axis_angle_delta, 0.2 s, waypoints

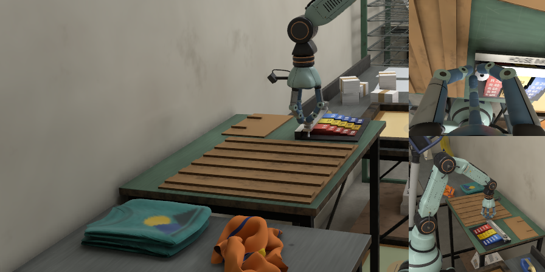R 400 42 67, 0 1 -100, -35 -93 -1, 14, tips 0 -17 146, 14 0 144, -14 -1 144. Base. Camera -210 1828 559, 45 -85 -27, -89 -45 -7

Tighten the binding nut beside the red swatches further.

position: -0.3 -0.5 -0.3; rotation: -0.48 0.84 0.25 0.2; gripper: 2.3; thumb: 0.0 -0.1 0.0; index: 0.3 1.1 0.4; middle: -0.4 1.3 0.4
base: 0.0 0.0 0.0
